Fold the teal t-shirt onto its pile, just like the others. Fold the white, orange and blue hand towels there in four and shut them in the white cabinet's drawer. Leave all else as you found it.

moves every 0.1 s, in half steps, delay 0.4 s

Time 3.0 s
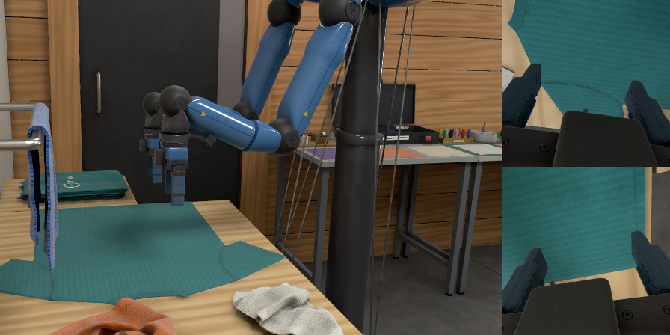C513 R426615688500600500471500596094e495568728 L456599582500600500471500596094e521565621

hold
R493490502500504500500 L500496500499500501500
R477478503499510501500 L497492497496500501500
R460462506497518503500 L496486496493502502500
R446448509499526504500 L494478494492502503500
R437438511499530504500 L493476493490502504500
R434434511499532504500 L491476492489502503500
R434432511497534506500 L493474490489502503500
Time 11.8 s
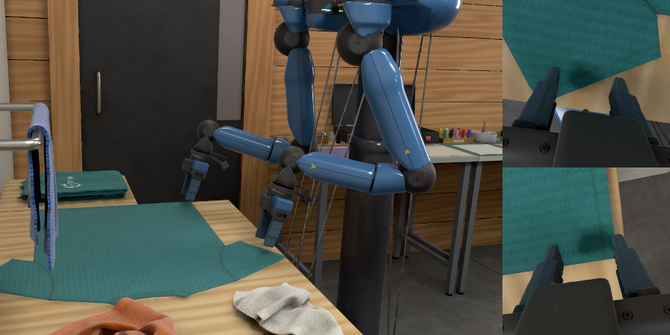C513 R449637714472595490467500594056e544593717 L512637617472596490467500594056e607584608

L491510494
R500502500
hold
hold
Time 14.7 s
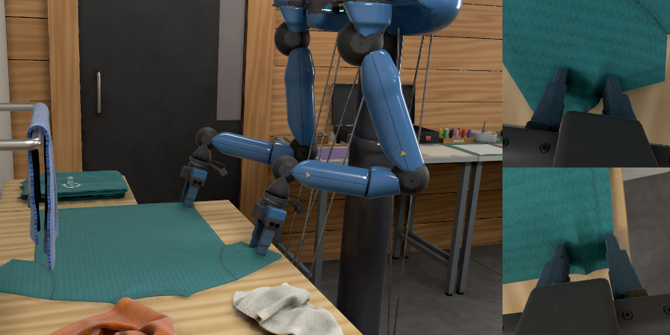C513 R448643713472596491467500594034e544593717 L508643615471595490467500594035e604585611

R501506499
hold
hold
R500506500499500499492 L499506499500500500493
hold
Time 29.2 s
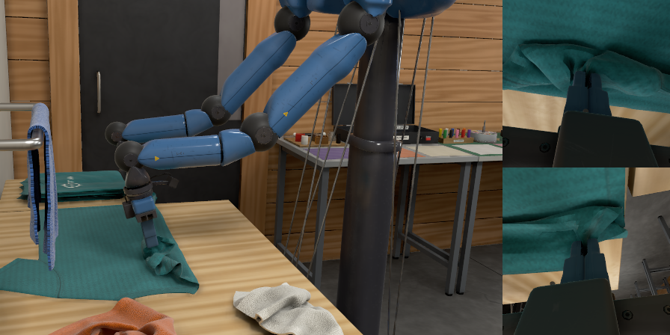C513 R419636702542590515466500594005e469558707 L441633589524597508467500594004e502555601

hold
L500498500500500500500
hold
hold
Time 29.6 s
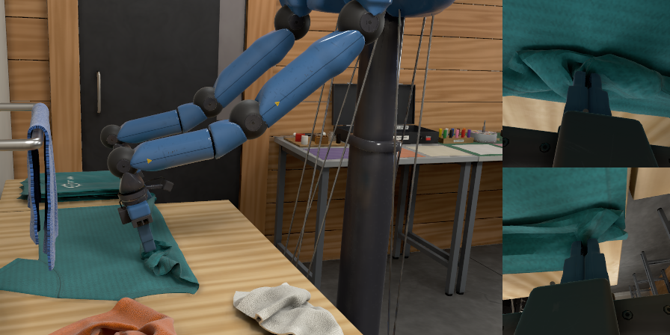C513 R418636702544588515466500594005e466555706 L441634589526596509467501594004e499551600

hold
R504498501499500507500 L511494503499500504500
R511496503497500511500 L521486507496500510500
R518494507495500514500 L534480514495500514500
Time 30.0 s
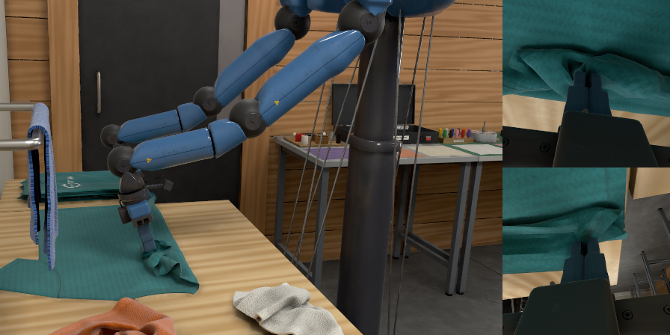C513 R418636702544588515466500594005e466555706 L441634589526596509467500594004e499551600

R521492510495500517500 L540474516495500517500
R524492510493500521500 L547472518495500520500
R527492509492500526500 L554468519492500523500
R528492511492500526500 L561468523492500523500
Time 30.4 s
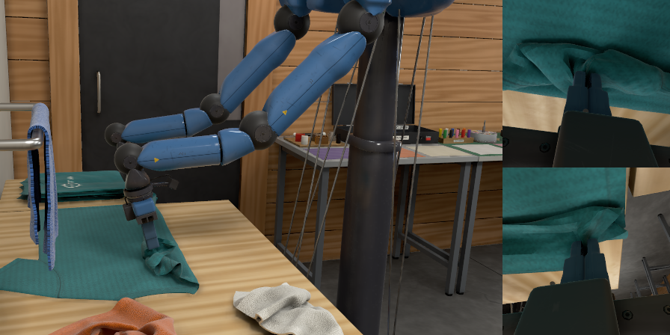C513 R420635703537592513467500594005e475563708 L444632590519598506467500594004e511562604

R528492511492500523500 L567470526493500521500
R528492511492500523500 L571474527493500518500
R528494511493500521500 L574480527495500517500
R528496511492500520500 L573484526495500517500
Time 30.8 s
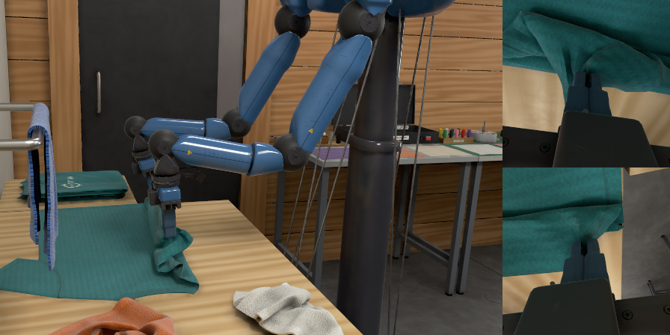C513 R426633705520598508467499594005e493574712 L456625595503600501467500594004e532575609

R528498511492500520500 L571486527495500517500
R528498511495500520500 L573492529495500514500
R527502509496500518500 L573500529496500513500
R527504509495500517500 L571508527496500513500
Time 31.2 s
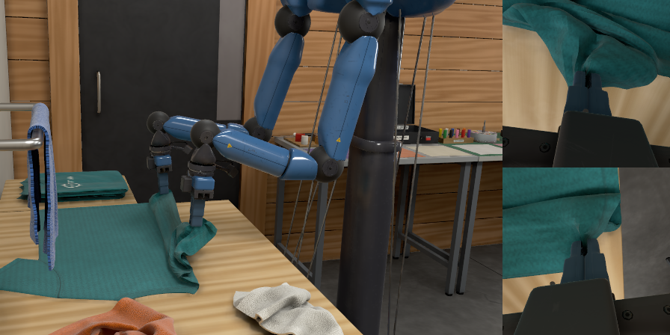C513 R431632707505600502467500594005e506578714 L470620600490599497467500594004e549580613

R528506511493500516500 L571516527496500510500
R527510509495500514500 L571522527497500509500
R527514509496500516500 L570530526499500507500
R527514509496500516500 L564534523499500504500
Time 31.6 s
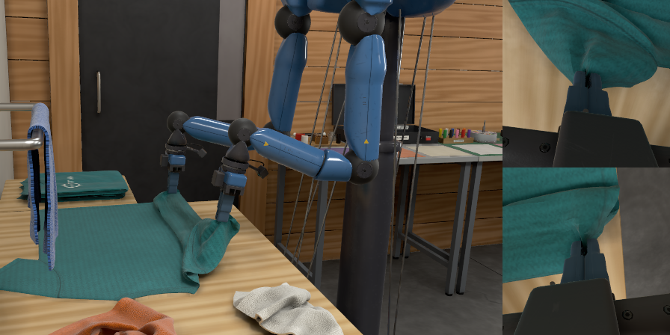C513 R438632710489599497467499594005e524582717 L488620607477597492467500594004e579581617

R524514507496500513500 L555538520
R520514505496500510500 L547536518
R516512507499500507500 L536530515
R510508504499500504500 L523520508
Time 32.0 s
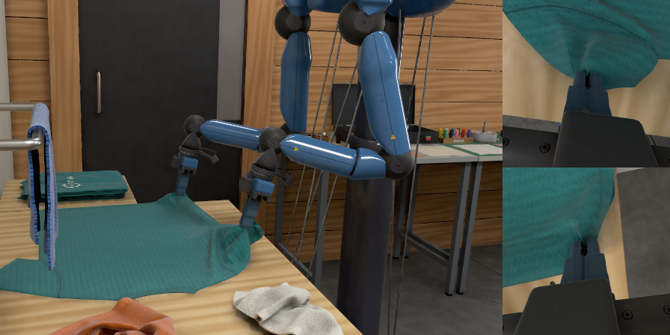C513 R445635712478597493467499594005e538581717 L503626613472596490467500594004e599575614

hold
hold
hold
hold
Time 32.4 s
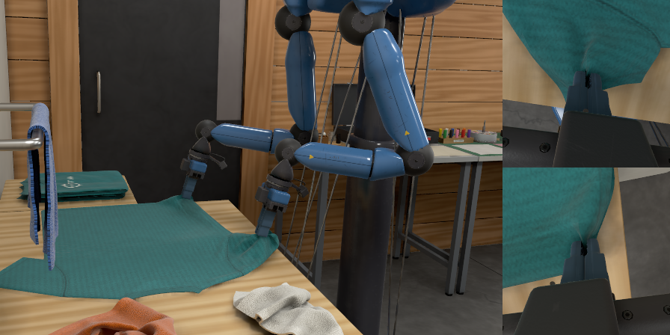C513 R448637713472596491467500594005e545580717 L511632616472596490467500594004e606572609

L501500501
B495500500
B483500500
L503498500 B467500500
B454500500
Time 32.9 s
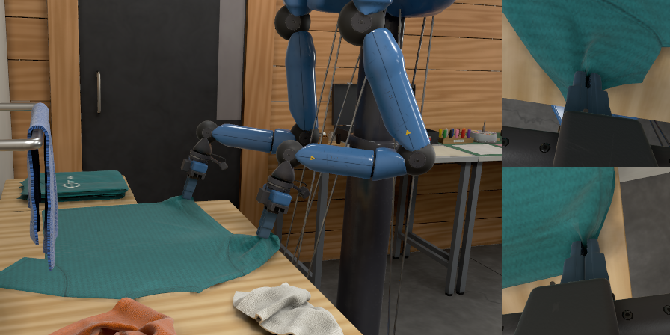C513 R448638713472595490467500594005e545580717 L511633616472596490467500594004e606572609

B447500500
B447500500
B453500499
B464500499
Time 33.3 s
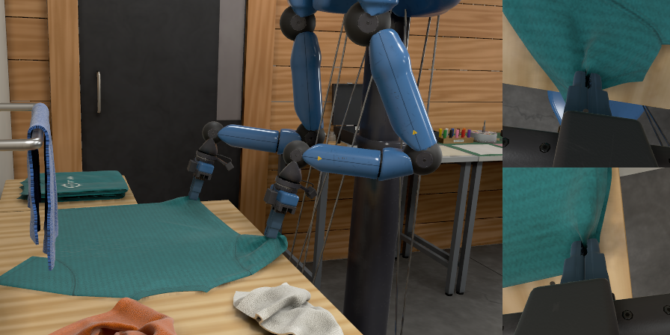C513 R459638717473596491467500594005e556580721 L522633620473596491467500594004e618572614

B480500500
hold
hold
hold
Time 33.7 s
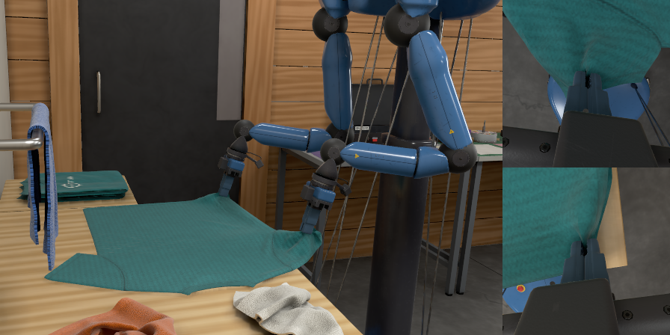C513 R482637725471595490467500594005e577580728 L544632628472595490467500594004e638572621

hold
hold
hold
hold
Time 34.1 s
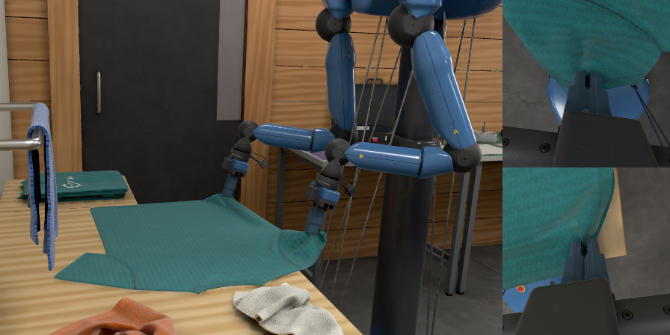C513 R481638725472596491467500594005e578580729 L543633627473596490467500594004e639572621

hold
hold
hold
hold
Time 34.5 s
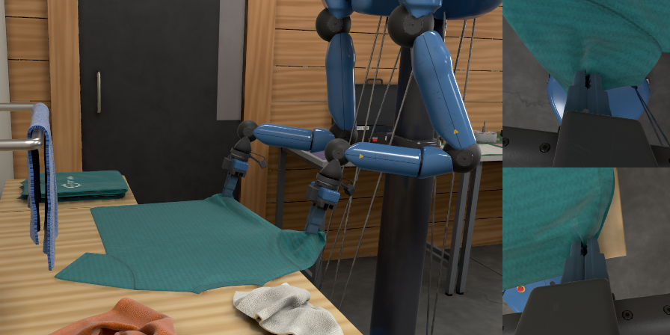C513 R482637725472595490467500594005e578580729 L545632628472596490467500594004e639572621

hold
L500498500
R497496500 L491492497
R493494499500500497500 L482484493501500499500
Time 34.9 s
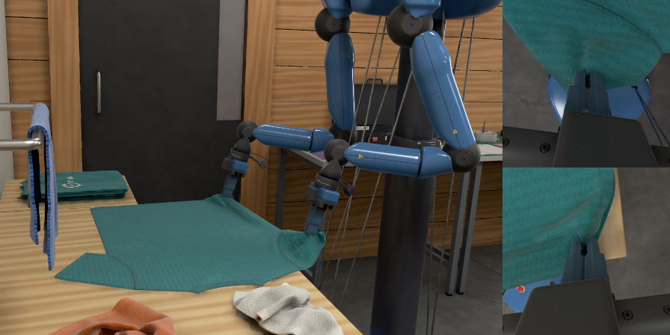C513 R481638725472596490467500594005e578580729 L544633628473596490467500594004e639572621

R490492496501500496500 L473476491501500496500
R489490495503500494500 L467470488501500496500
R487488496503500494500 L462470485500500494500
R484488496501500493500 L456472482501500493500
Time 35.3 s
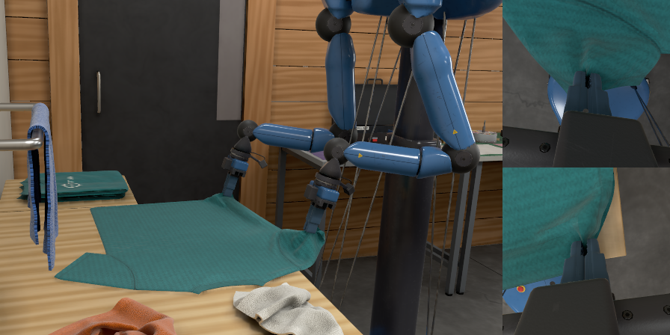C513 R481637725472596490467500594005e578580729 L543631627473596491467500594004e639572622

R483492495503500491500 L452480481503500491500
R482496493504500490500 L449488481503500491500
R482498493503498489500 L447492480501500493500
R482498493503500489500 L447496480503500491500
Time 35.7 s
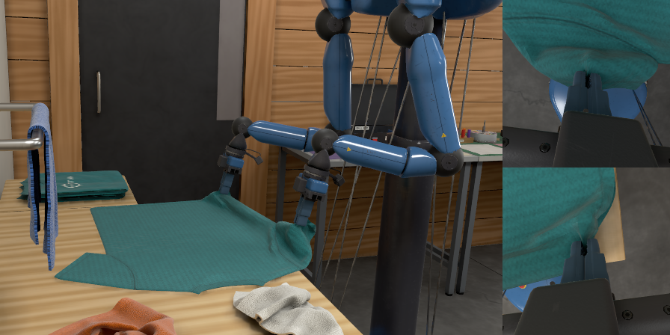C513 R478634724477597492467500594005e571581729 L534624624477597492467500594004e627577627

R480498492504500490500 L447498480503500491500
R480498492504500490500 L447502480503500491500
R480502492503500489500 L450508480503498491500
R479504493504500487500 L450512480503500491500
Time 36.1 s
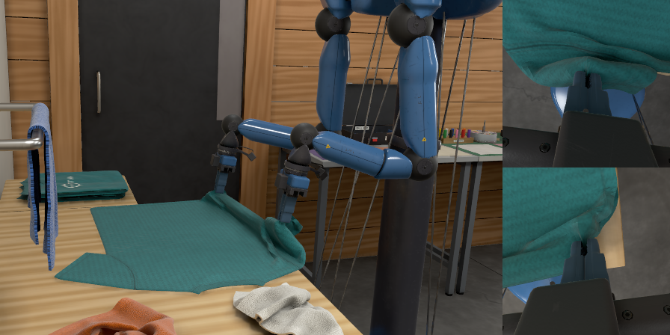C513 R474634722485599494467500594005e562582729 L522623619483598494467500594004e610581628

R479506493505500489500 L449514481504500490500
R479506493505500489500 L449516481504500490500
R480506492503500489500 L453516482503500491500
R482504493503500491500 L459514482503500491500
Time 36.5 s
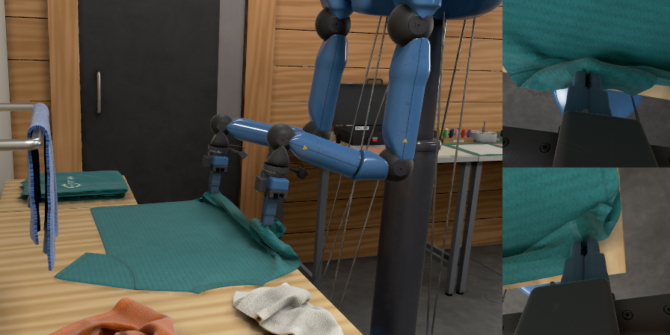C513 R469634720494600497467500594005e552581728 L511624614490599496467500594004e594582627

R486502495504500493500 L467510485503500494500
R490502496503500494500 L476506490501500496500
hold
L497500500
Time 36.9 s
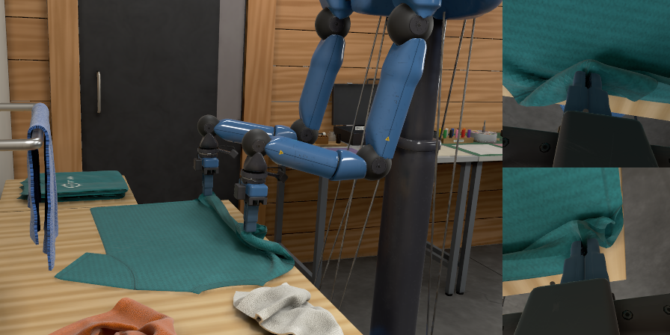C513 R465636719501600500467500594005e545580727 L501628611497600499467500594004e583580625

hold
hold
hold
hold
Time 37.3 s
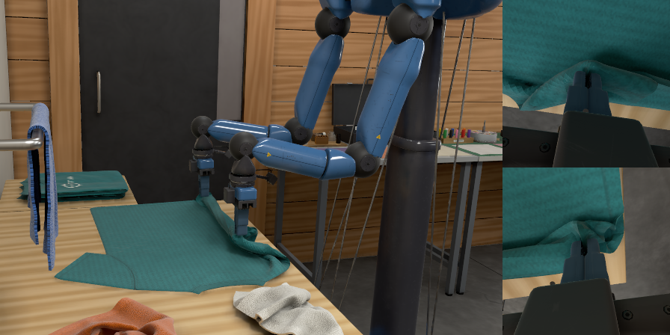C513 R463636718505600502467500594005e540579726 L497629609500600500467500594004e575578623

hold
R500502500 L500500500
Re497486500 Le501488499
Re497474500 L500500500e503476500
Re497468500 Le503468500
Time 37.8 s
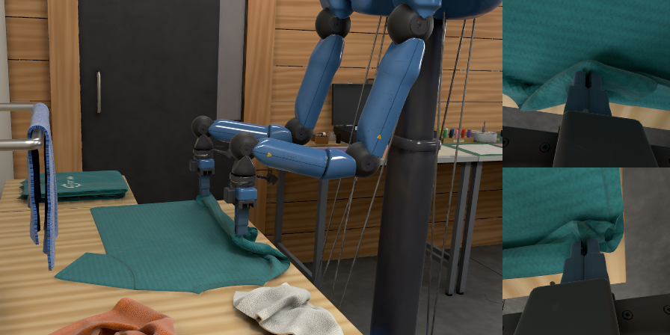C513 R463636718504600502467500594005e540579726 L497629609500600500467500594004e575578623

R501500501e497468500 Le503468500
Re497470500 Le503470500
R500498500e497474500 Le503476500
R500498500e497484500 L501498499
